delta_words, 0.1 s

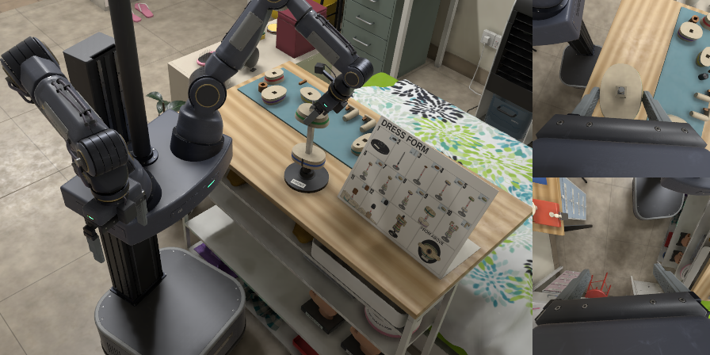R -268 887 773, 0 100 0, 56 0 83, 110. L 177 1054 1426, -44 85 28, 55 1 84, 75. Base. Camera 1320, 2 68 73, 100 -3 0

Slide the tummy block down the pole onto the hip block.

R right 0 L right 1 down 7 tipaway 6 tipleft 9 close 3 B500500500
